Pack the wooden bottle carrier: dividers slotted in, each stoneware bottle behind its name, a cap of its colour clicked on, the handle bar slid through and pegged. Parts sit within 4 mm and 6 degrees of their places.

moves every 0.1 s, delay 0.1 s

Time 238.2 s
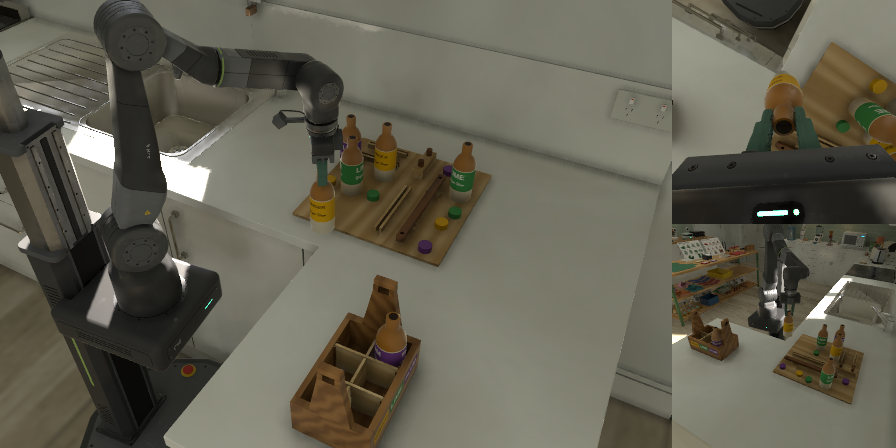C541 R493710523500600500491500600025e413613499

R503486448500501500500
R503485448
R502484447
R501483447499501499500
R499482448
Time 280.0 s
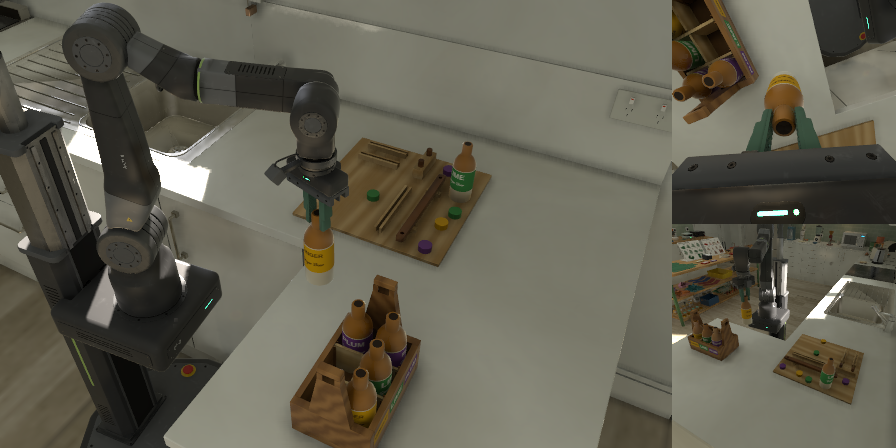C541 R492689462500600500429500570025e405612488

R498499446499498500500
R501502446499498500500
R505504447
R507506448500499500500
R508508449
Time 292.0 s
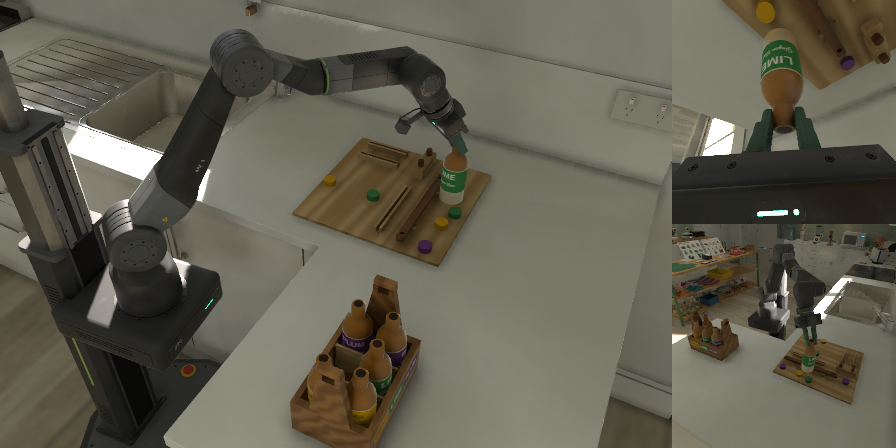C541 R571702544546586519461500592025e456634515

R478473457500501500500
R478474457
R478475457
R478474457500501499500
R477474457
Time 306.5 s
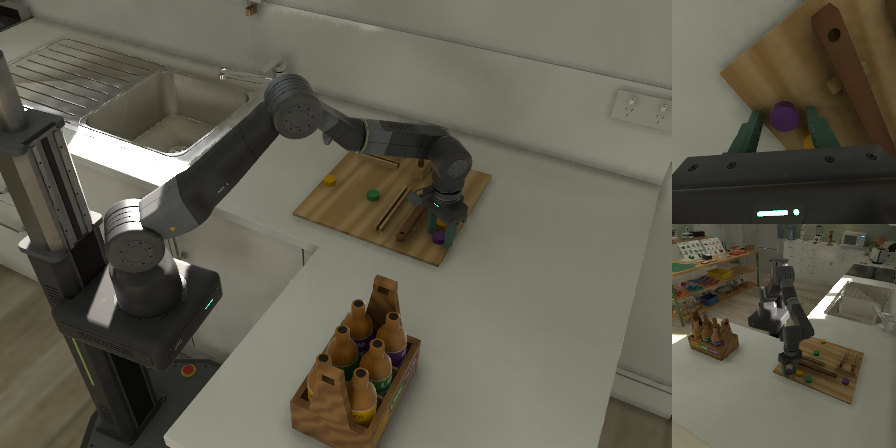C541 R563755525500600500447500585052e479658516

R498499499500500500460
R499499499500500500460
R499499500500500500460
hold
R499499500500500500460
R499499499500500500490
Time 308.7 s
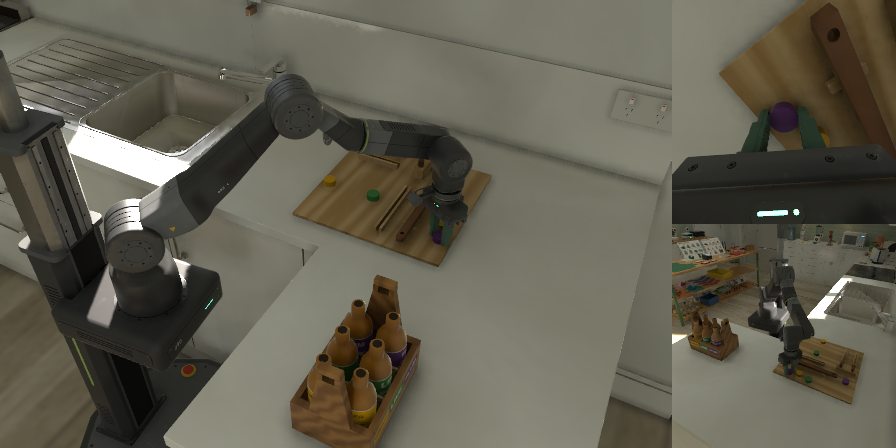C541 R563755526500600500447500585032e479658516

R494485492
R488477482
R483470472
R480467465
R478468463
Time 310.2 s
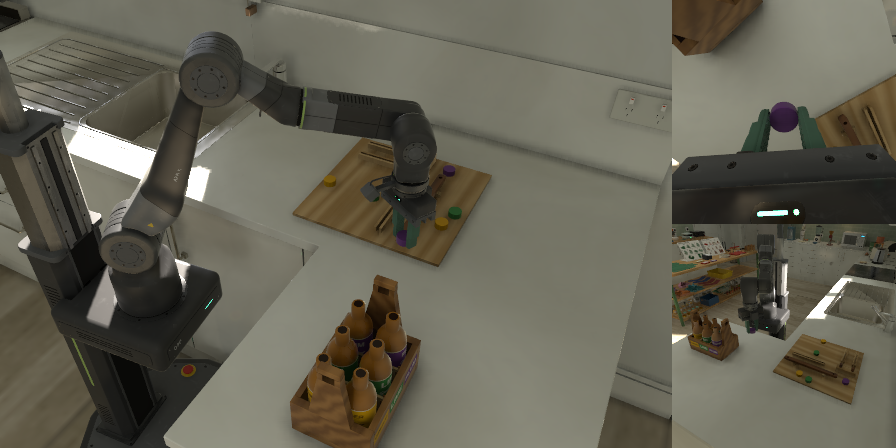C541 R534711476500600501446500584032e448625491

R476470463
R476471463
R476475461
R475481459
R475489458500499501500
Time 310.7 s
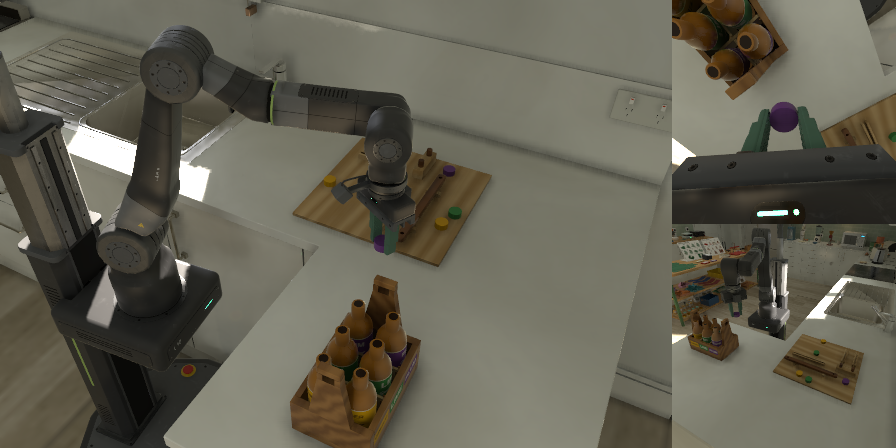C541 R522697457500600501446500584032e436619484

R476496459
R481505467499500500500
R487512476
R493512487
R496510496
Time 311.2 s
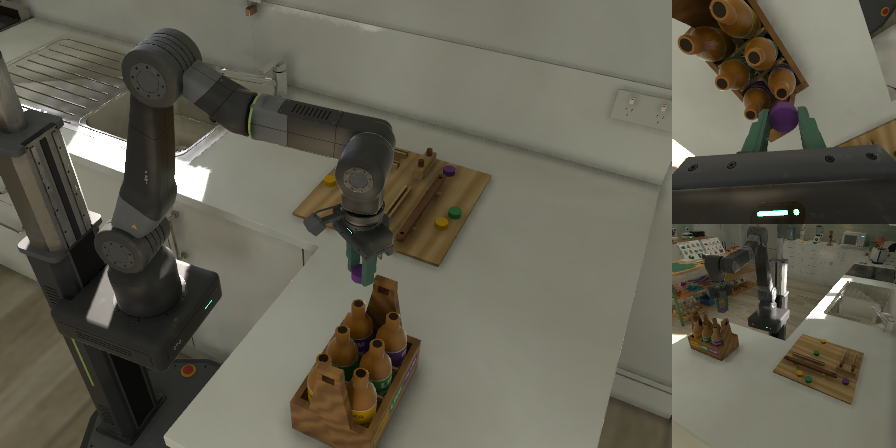C541 R511698437500600501446499584032e431618478

R498505500
hold
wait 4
R500500501
hold
hold
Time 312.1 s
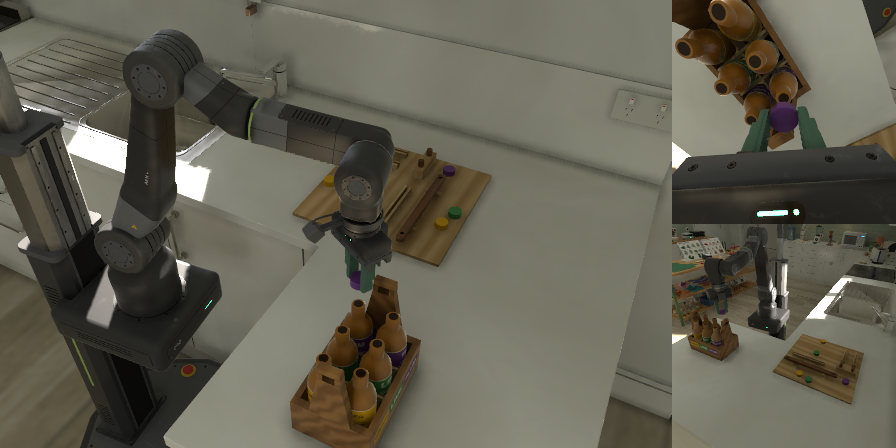C541 R511700437500600500446500584032e431618478

hold
R498504500
R498510500
R499515500
R499517500
R498518500
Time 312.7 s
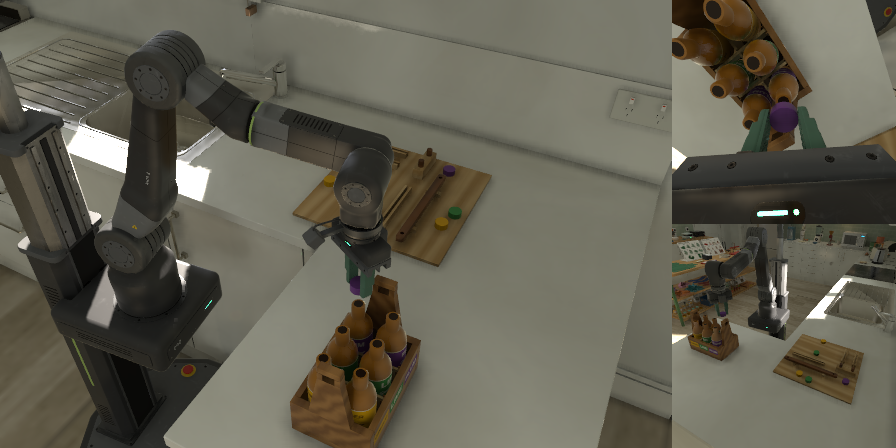C541 R511703437500600500446500584032e433619478

R498517500
R498515500
R499512500
R499510500
R499508501
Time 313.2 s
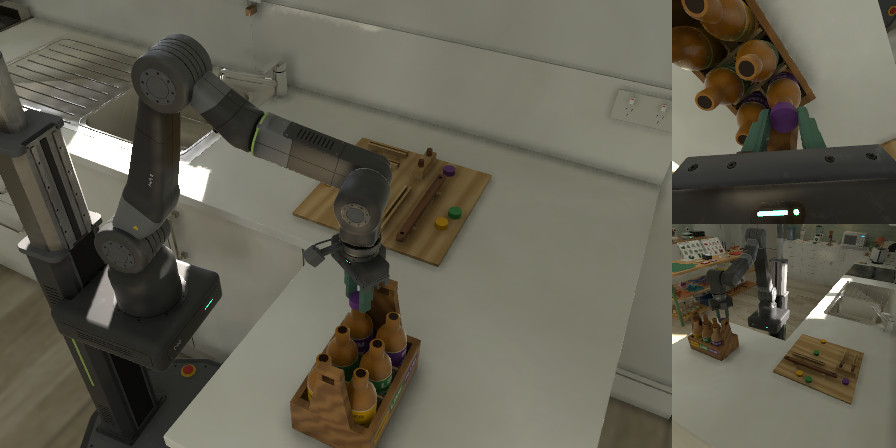C541 R511713436500600500446500584032e435620477

R499508501
R499509500
R499511500
R499513500
hold
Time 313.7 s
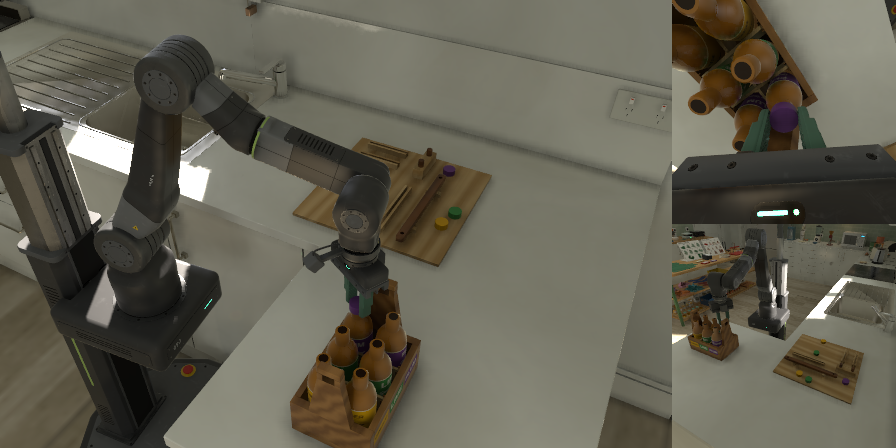C541 R511716436501600500446500584032e436620476

hold
R499506500
R499499500
R499493500
R498488501
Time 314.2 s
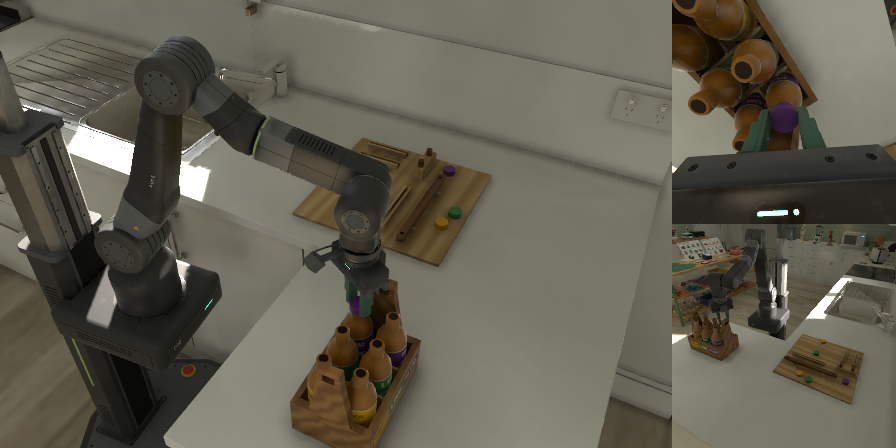C541 R511716436500600500446500584032e436620476

R498489501
hold
hold
R499496500
hold
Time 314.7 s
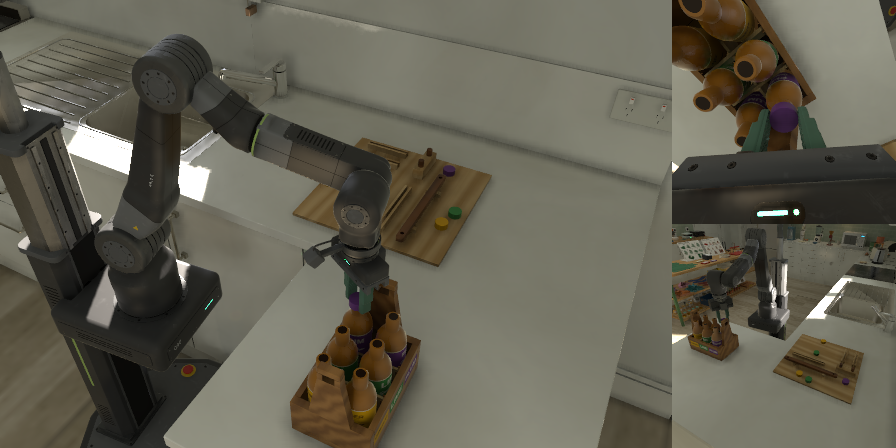C541 R511713436500600500446500584032e435620477

hold
R500502500
R501506500
R500506500
R499503501
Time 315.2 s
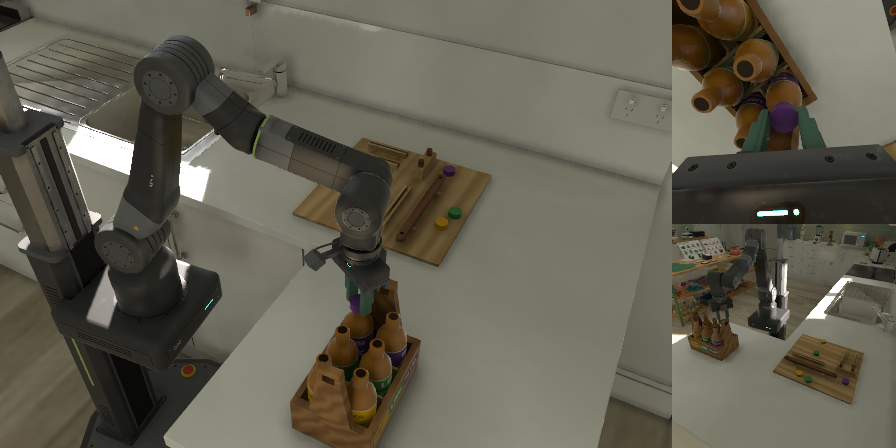C541 R511715436500600500446500584032e436620476

hold
hold
hold
R499499500500500500512
hold
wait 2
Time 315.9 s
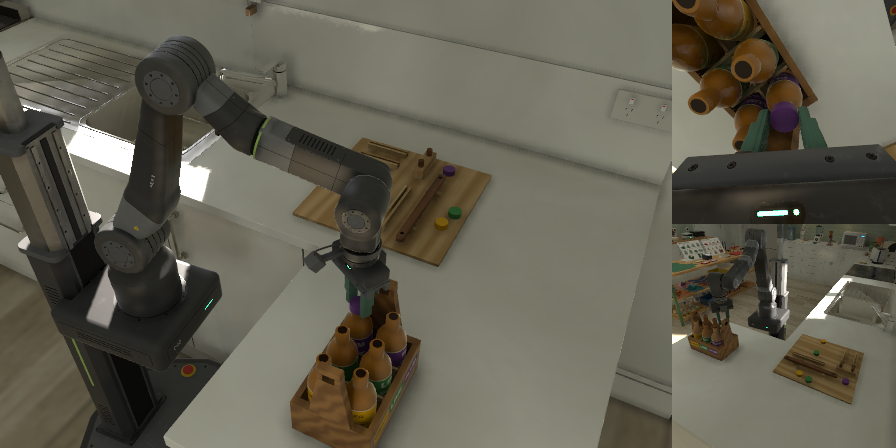C541 R511716436500600500446500584044e436620476

hold
hold
R499492500
R499482501
R501468505
R505459511500500499508
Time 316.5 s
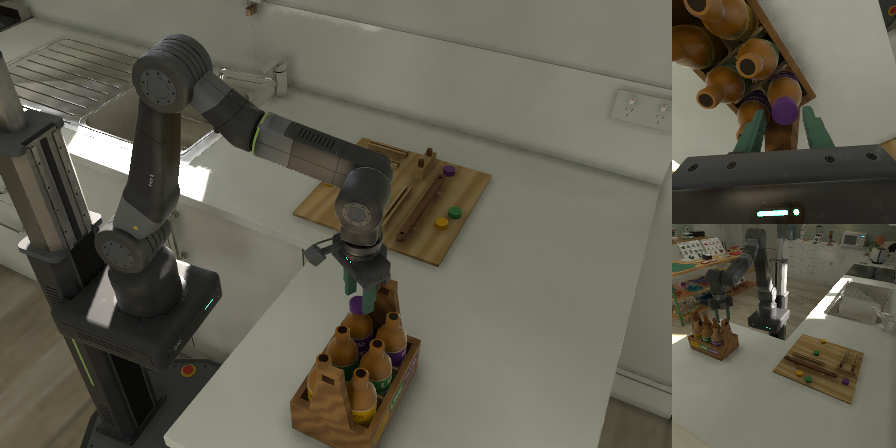C541 R511710437500600500446500584044e435620477

R511462521
R516473532501500499500
R522487541
R524498545502501498500
R525507546502503497500
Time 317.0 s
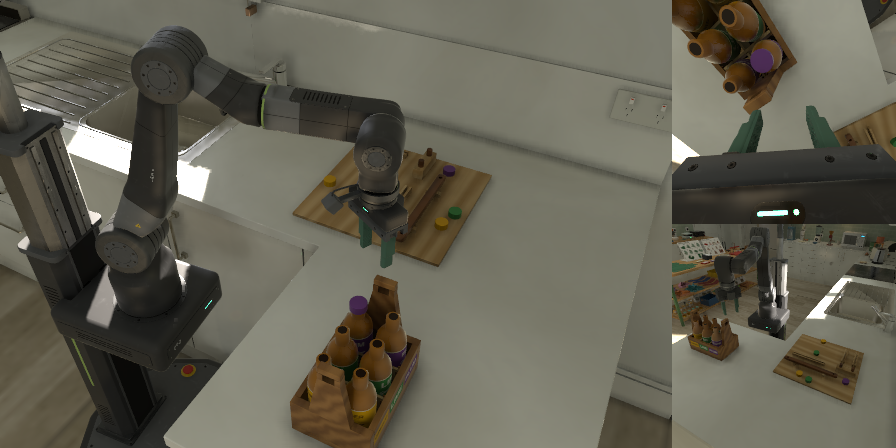C541 R521696453502600501446500584052e433619482

R524512545502504496500
R524516544503505496500
R524518543503506496500
R524520542502506496500
R524521542502505496500
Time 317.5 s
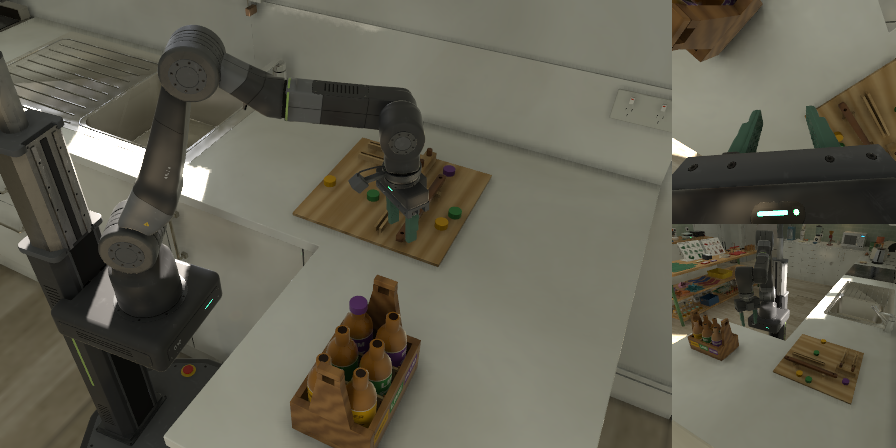C541 R535704477508600504454500589052e441621489

R524521542502505496500
R524521541502506496500
R523521541502506497500
R523520541501505497500
R523520541501505497500
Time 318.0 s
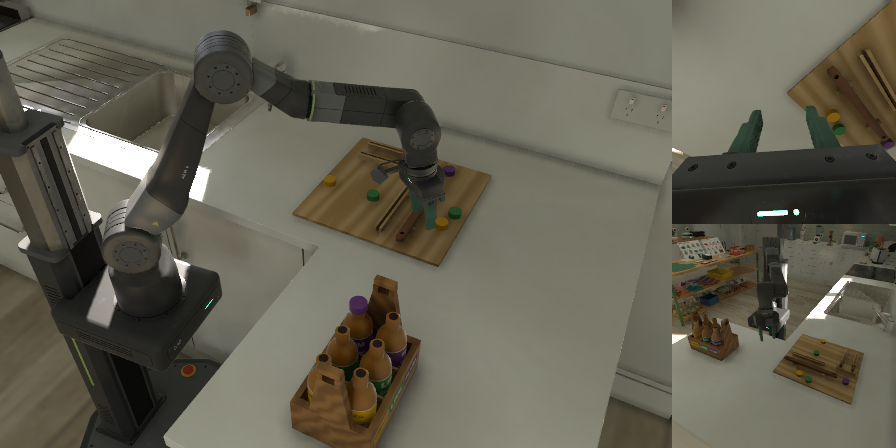C541 R549716500514599506464500593052e451627498

R522520542501504498500
R523520542501503499500
R523520541
R522520540
R521520541
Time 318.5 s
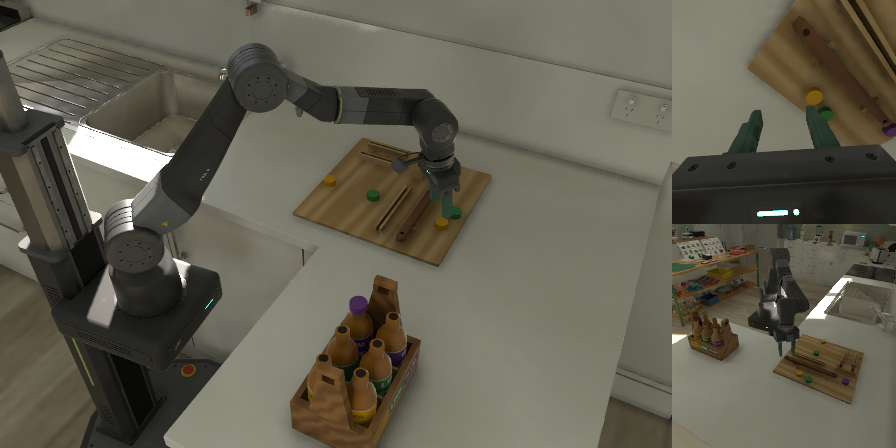C541 R561727521516598506469500595052e464639509

R521521541
R521521540500500500500
R519520535
R515517529
R510512519
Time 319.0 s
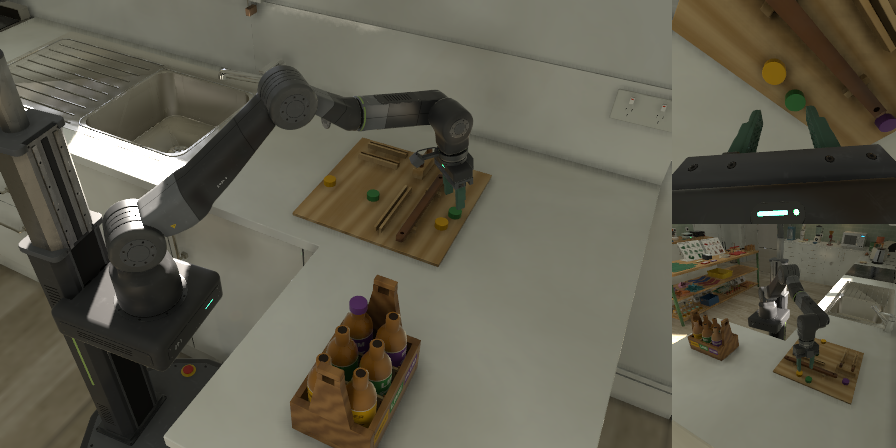C541 R574740545516599505469500595052e476656522

R505508510
R501504503
hold
hold
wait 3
R498498498
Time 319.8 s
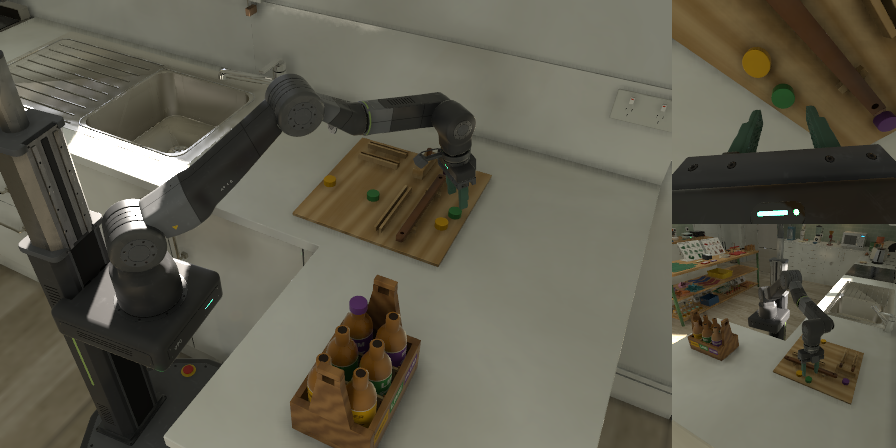C541 R577743549516599505469500595052e479663526

hold
hold
R499499500
hold
R499503500
R499510500
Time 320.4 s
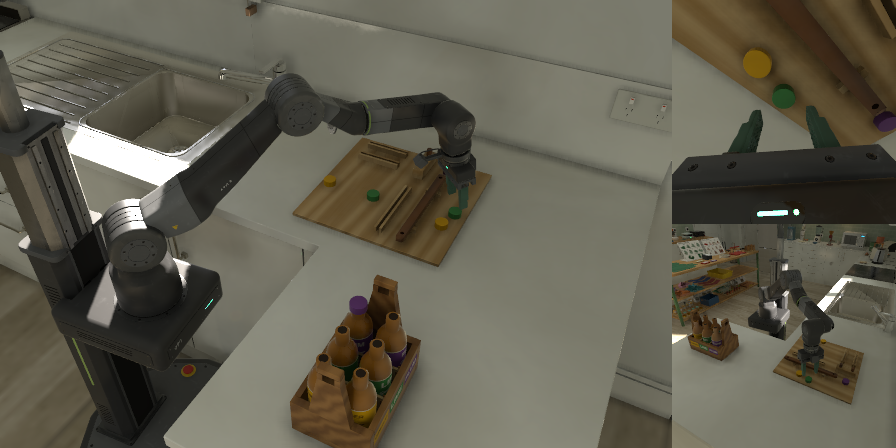C541 R576743549516599505469500595052e479662525

R499517500
R499520499
R498519499
R498513499
R499507500
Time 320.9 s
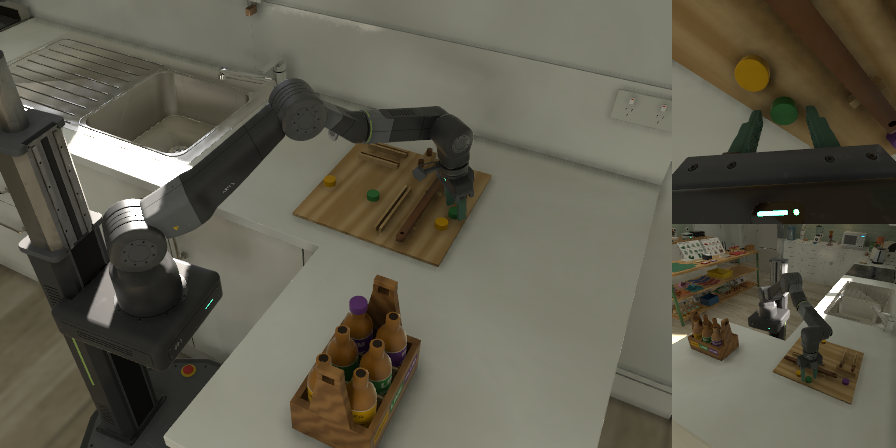C541 R576753549516599505469500595052e481665526

hold
hold
R498499499500500500460
R498499499500500500460
R499499499500500499460
R499499500500500499460
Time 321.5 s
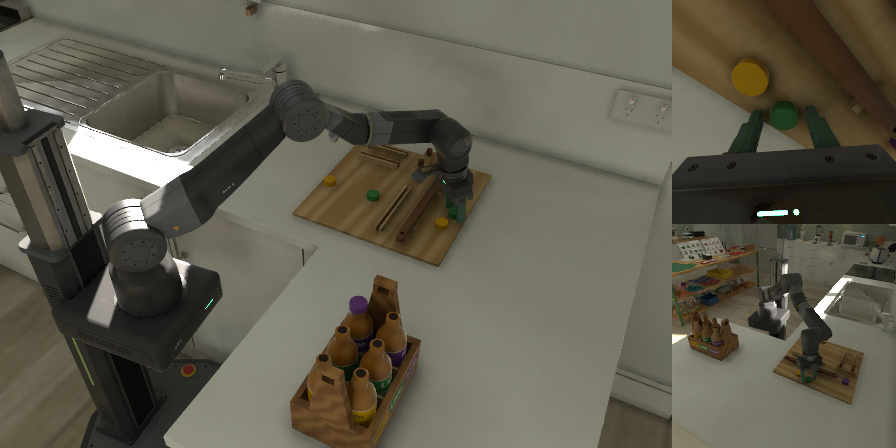C541 R576754549516599505469500595046e481666526

R498498500500500500490
R498498499500500500490
R499499499500500500490
hold
hold
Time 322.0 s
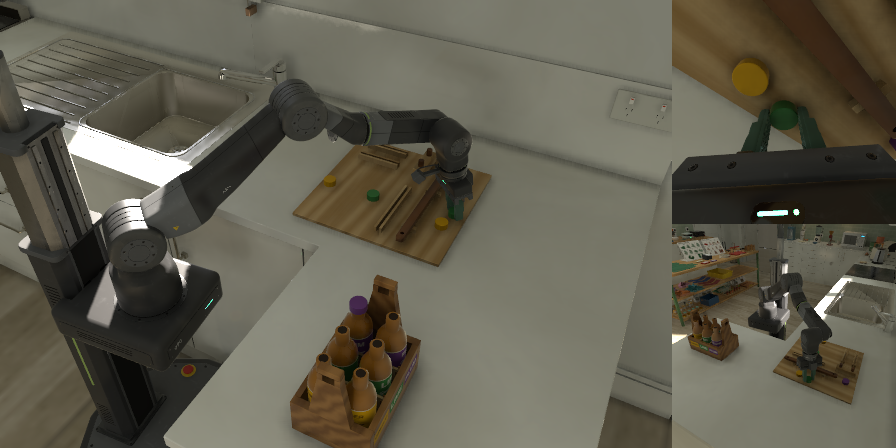C541 R576754549517598505469500595032e481666526

hold
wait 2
R497491497
R494483492
R488476480
R482472468
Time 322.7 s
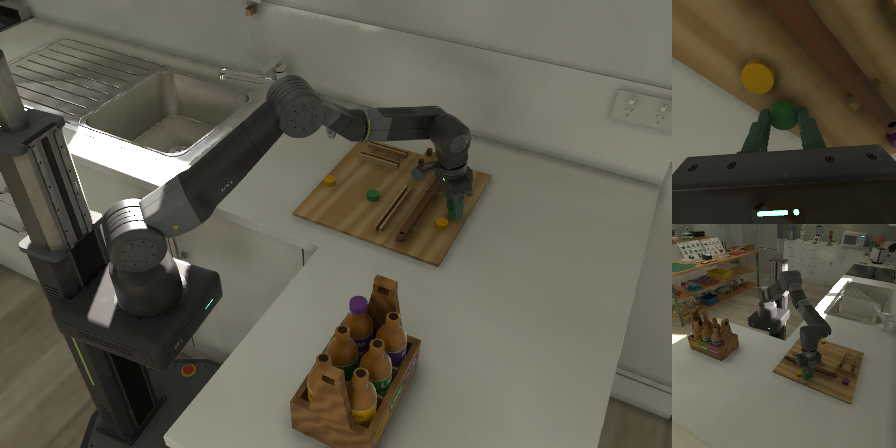C541 R575750546517598505469500595032e480663525

R478470462
R476471461
R475472460
R476473459
R476473458
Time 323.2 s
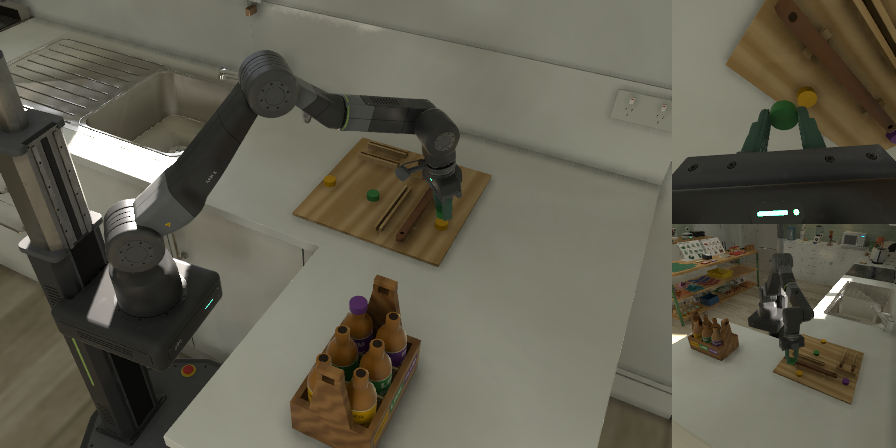C541 R563735525517598506469500595032e468644513

R475474458
R475474458
R476474459
R476475459
R475475458
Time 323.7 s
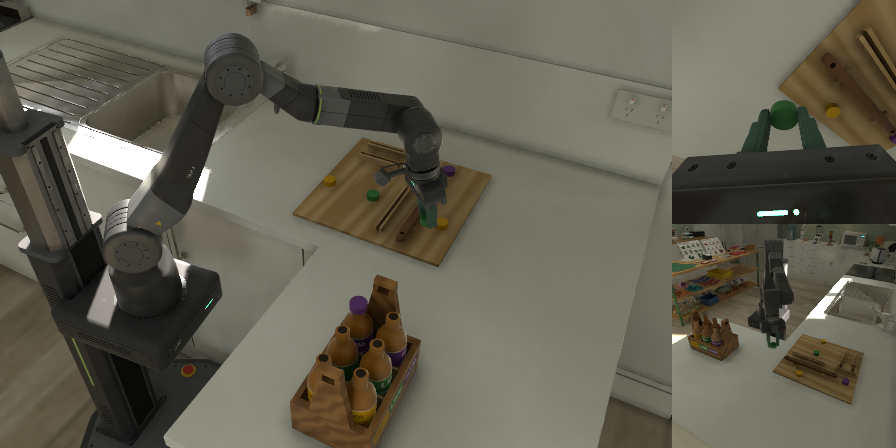C541 R550721503517598506469500595032e455630501

R474475458
R475475458
R475475458
R475475458
R475475458
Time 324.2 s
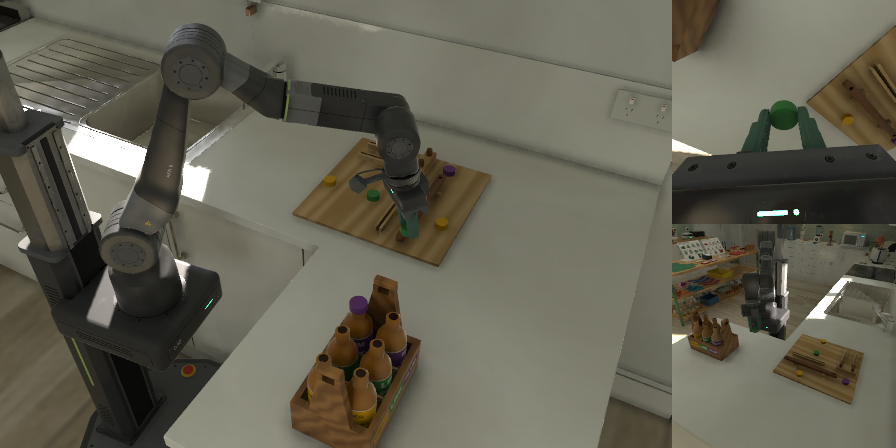C541 R537707480517598506469500595032e441621491

R475477458
R474478458
R474479457
R474483456
R474487455
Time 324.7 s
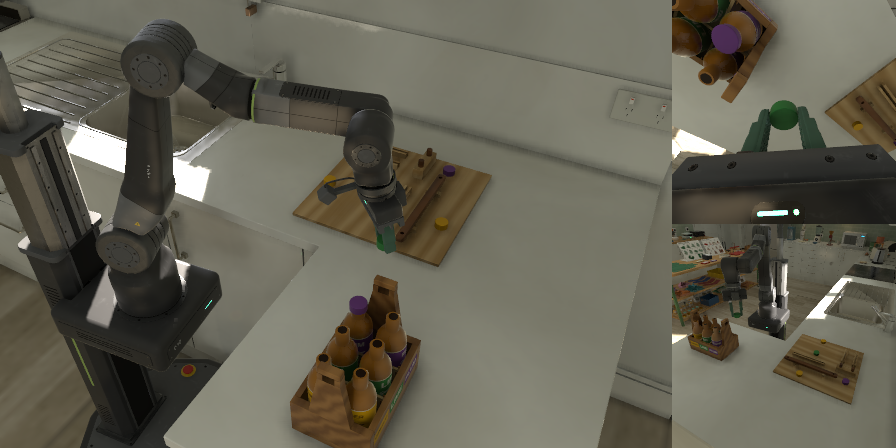C541 R523696456517598506469500595032e429617484

R474493454
R474500454
R475508455
R477514458
R482518467
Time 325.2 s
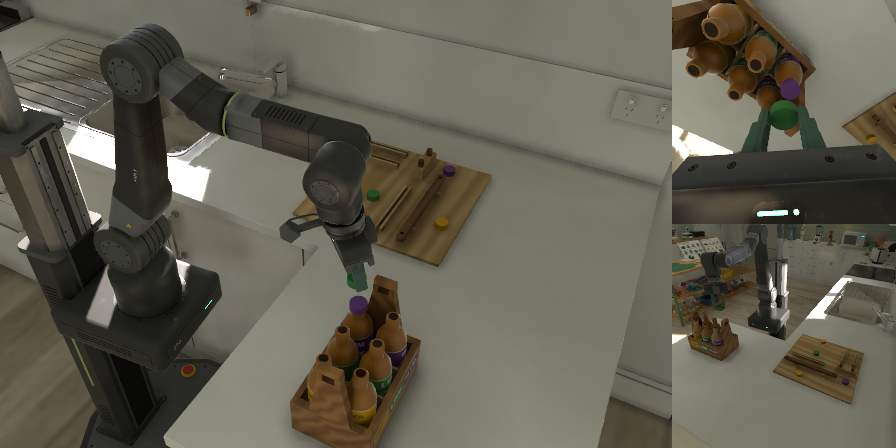C541 R509696431517598506469500595032e424616478

R487518476
R492515486
R495510494
R498504498
hold
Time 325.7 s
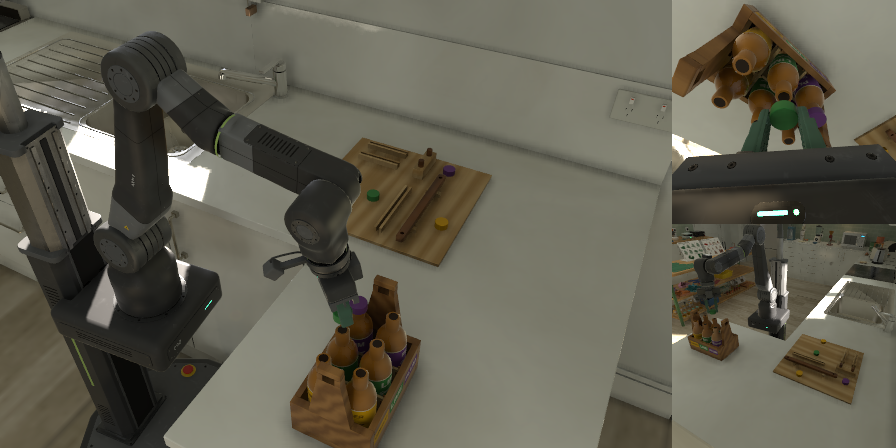C541 R504704421517598506469500595032e425617473

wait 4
R499500502
hold
hold
hold
R499504501
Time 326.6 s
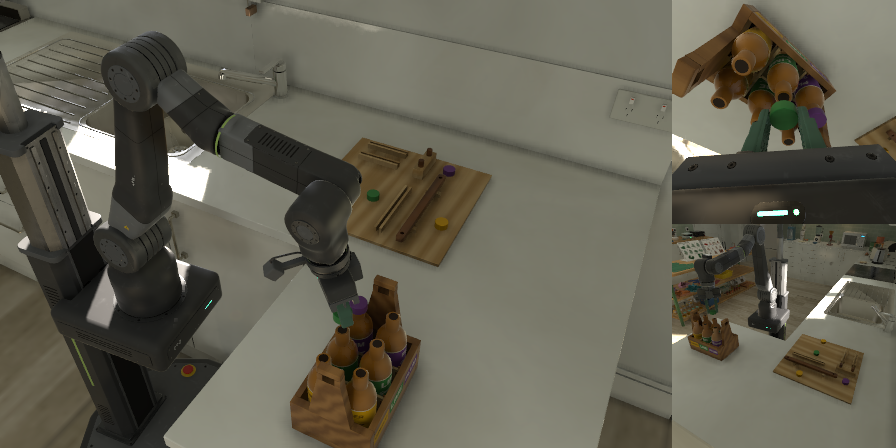C541 R504704421517598505469500595032e425617473

R499510501
R500515501
R500517500
R499515500
R498512501
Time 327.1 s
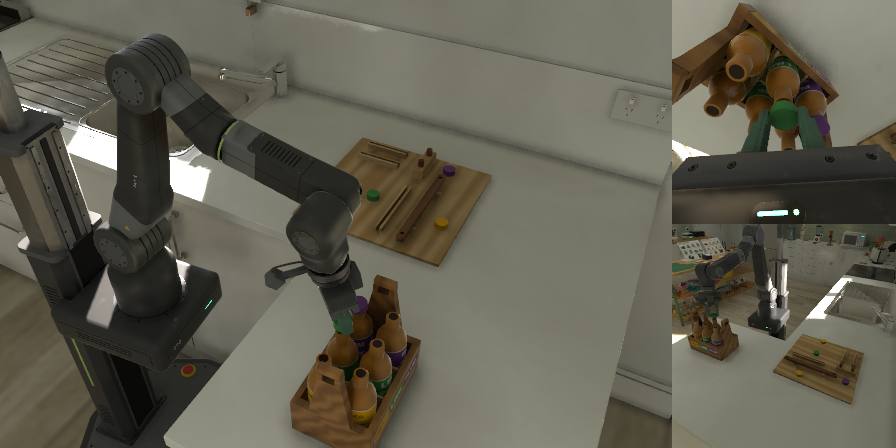C541 R504710422517598505469500595032e427617472

R499509501
R499508501
R499509500
R500509501
R500512501
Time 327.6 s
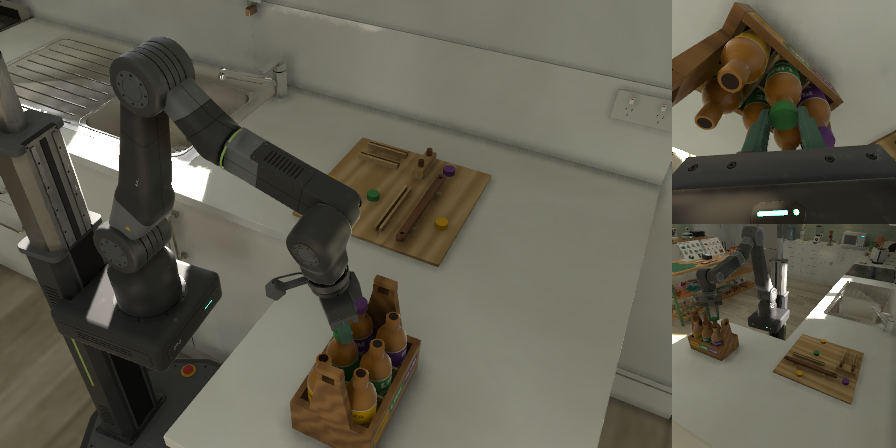C541 R504715422517598505469500595032e429618471

R501514501
hold
hold
R500506501501501501500
R499499501
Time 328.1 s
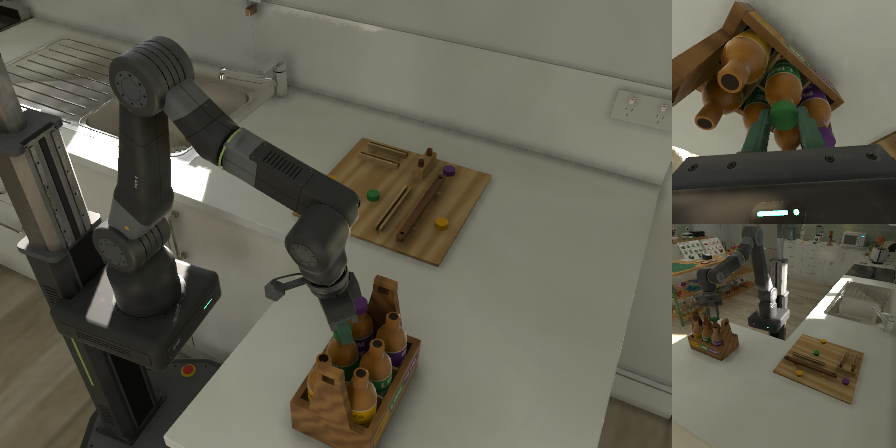C541 R504715422518598505469501595032e429618471

R499493501
R499489501
R499489500
hold
hold
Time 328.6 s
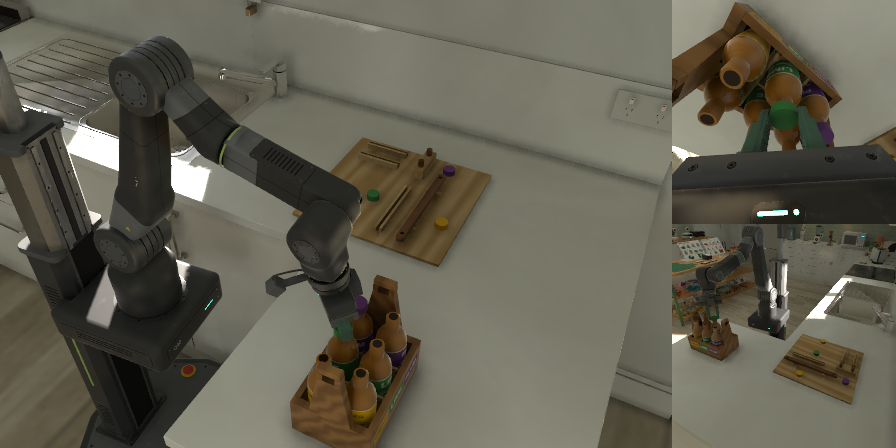C541 R504713422517598506470500595032e428618472

hold
R499500501
R499504500
R499505500
R499503500
hold
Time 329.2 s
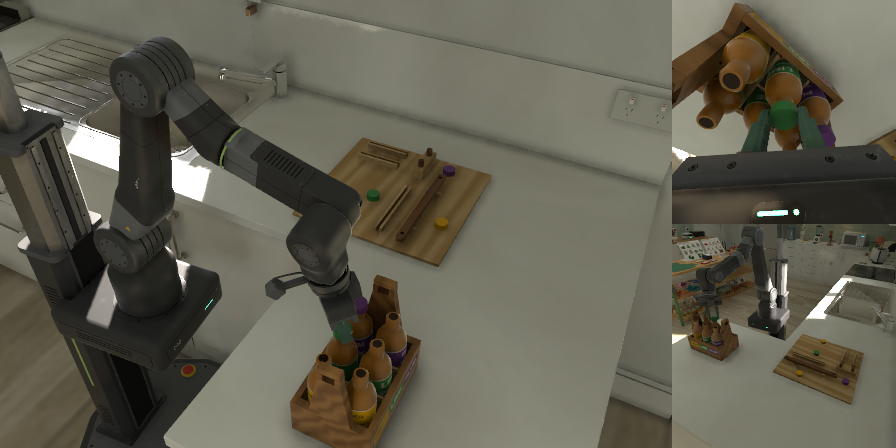C541 R504715421517598506470500595032e428618471

hold
R500500501500500500512
hold
hold
hold
hold
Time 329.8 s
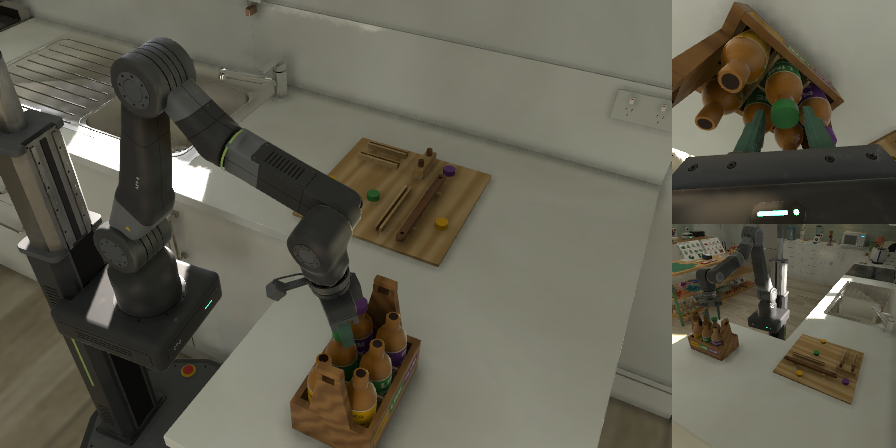C541 R504715421517598506470500595044e429618471

hold
R498492501
R499483502
R502476510
R506472521500500500508
R510472534
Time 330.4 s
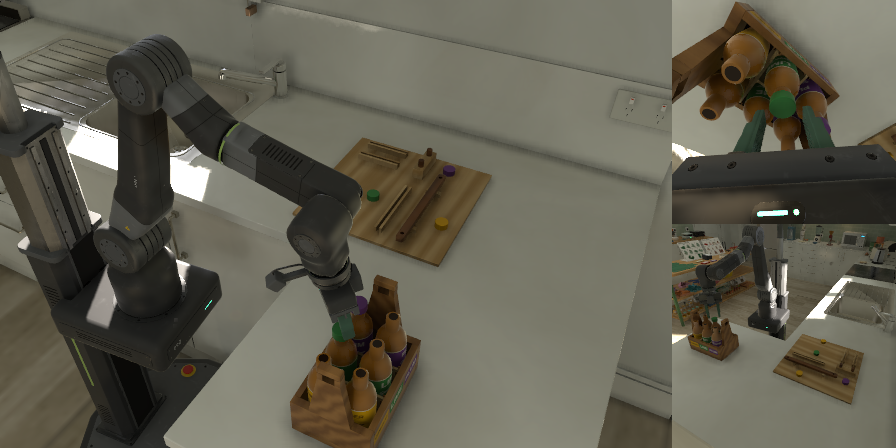C541 R504711422517598506470499595044e427617473

R513474542500500501500
R516479546499500502500
R518484547
R520492548500500502500
R522498547500500503500
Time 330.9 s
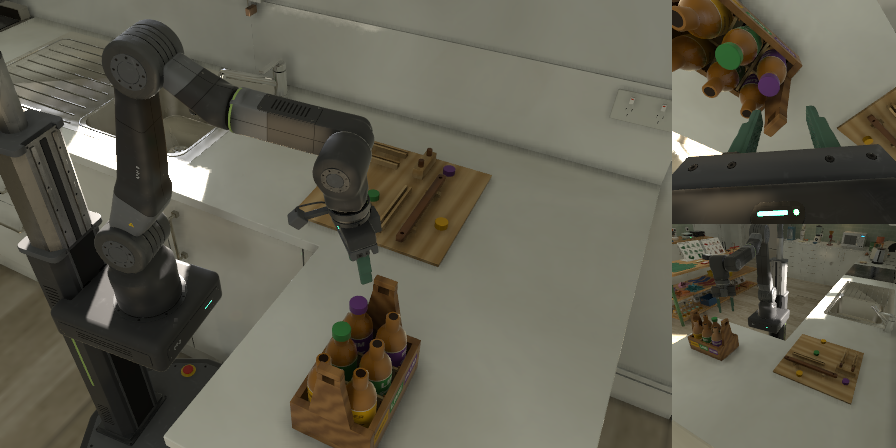C541 R513697445515599504470500595052e423615481

R524507546500500503500
R525514544499500502500
R525520541499500502500
R524523540500501502500
R524524540500501502500
